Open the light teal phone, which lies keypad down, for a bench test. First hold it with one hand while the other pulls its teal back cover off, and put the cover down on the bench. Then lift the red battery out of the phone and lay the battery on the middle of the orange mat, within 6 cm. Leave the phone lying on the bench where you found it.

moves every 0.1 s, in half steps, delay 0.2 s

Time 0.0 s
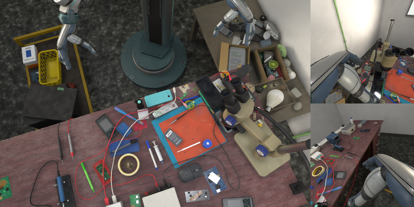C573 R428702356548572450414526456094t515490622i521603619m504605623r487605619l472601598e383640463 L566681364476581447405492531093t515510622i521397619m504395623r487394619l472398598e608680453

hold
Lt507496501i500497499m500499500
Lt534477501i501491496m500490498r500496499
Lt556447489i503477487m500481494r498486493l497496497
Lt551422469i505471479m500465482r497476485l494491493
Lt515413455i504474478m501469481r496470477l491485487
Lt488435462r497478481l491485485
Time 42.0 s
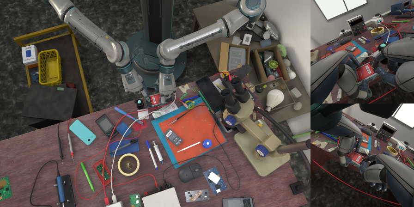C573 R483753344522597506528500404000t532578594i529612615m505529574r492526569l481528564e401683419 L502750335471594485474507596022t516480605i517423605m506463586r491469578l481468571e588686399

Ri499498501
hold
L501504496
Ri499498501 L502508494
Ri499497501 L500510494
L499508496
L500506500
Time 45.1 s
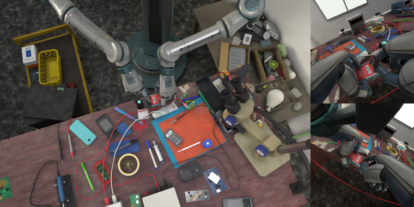C573 R483752344522597506528499404000t532578594i529610615m505529574r492526569l481528564e401683419 L502752333471594485474507596016t517477605i517427605m506467580r491470573l483469564e587687398

Lm501501496r500501496l501500496
L500504500500500500500m500501496r500501496
L500504500496500499500m500501496r500500496l500500498
L499502502491500497500
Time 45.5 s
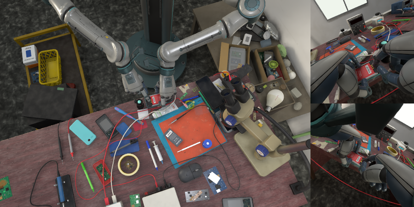C573 R483752344522597506528499404000t532578594i529610616m505529574r492526569l481528564e401683419 L502752333471594485474508596015t517477605i517427605m507468575r492472568l484469559e587687398

L499500502487500495500m500500497r500500497
L497500501489500496500i501507497m500499498r500500497
L498500499492500499500m500499498
Lt500495499r500499498
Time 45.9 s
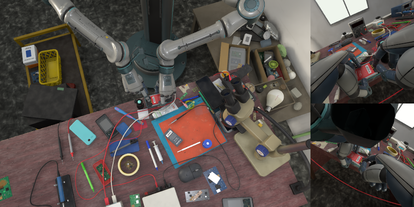C573 R483752344522597506528499404000t532578594i529610616m505529574r492526569l481528564e401683419 L502752333473594478474515595015t517477604i517426606m507468571r492472565l483469557e587687398

Lr500499498
hold
R500500500500500500500
hold
hold
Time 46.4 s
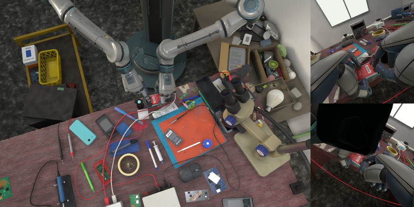C573 R483752344522597506528499404000t532578594i529610616m505529574r492526569l481528564e401683419 L502752333473593475474518595015t517477604i517426606m507467570r492471564l483469557e587688398

Ri499497501
hold
Ri499498501 Lt500497499i500505498r500500499
Ri499498500 Lt500499500i500501500r500500499
Ri500499500 Lt500502501i500498500r499500500
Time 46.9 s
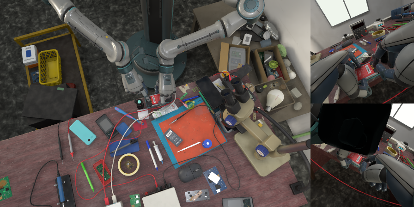C573 R483752344522597505528499404000t532578594i528609616m505529574r492526569l481528564e401683419 L502752333473593475474518595015t517477604i517426606m507467570r492471564l483469557e587688398

Lr499500500
R500500500i500498501 L502500501504500501500r500500499
R502494501 L504494499514500503500m500499507r500500503l500500502
R508490503 L504488495518500504500m500498509l500500508
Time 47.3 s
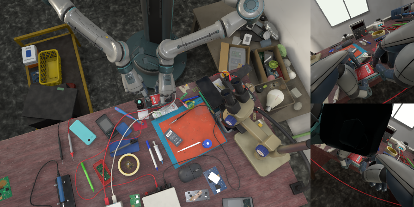C573 R483752344522597505528499404000t532578594i529609616m505529574r492526569l481528564e401683419 L502752333473593476474517595018t517479605i517424606m507467570r492471565l483469557e587688398

R516492503i500501500 L502492494515500505500i500501500m500498509r499498509l500500506
R520498505i500503499 L501500496509500503500m499497508l500499509
R512504502 L501502496m499498507r500499504
R504508501 L501502498m500499506r500499503
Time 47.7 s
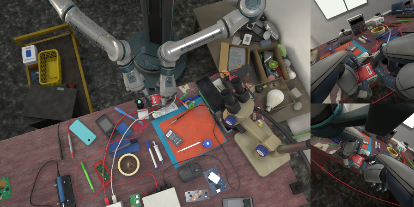C573 R486751345522597506528499404000t532578594i528608617m505529574r492526569l481528564e402682419 L502751333470594486474506596019t517479605i517424606m507466579r492470571l482469563e588686399

R500508500 L500504500m500499502r500499503
R500506500 L500504500m500500502l500499502
Ri501500500 Lr500500502l500499502
Ll500499502
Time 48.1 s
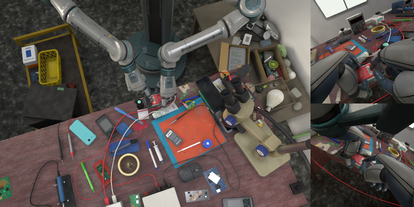C573 R487752345522597506528499404000t532578594i528610616m505529574r492526569l481528564e403683418 L502751333470594487474505596020t517479605i517425606m506464585r492469577l482469568e588686399

Lt499500500m500500501l500499502
hold
Lt499501500l500500501
Lt500497499i500504499
Lt500495499i500505500
Ri500499500 Li500505500
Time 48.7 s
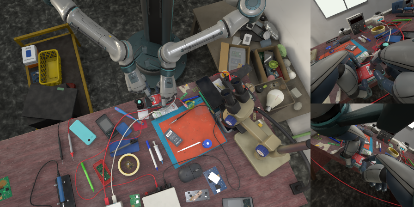C573 R487752345522597505528499404000t532578594i529611616m505529574r492526569l481528564e403683419 L502752333470594487474505596020t517479605i517425606m506464587r492469578l482468570e588686399

L500502500t501496500i501505500
Ri499499500 Lt500499500i500502499r500500499
Lt500497499i501505498m500501497r500501496l501501497
Ri499498501 Lm500502496l502501496
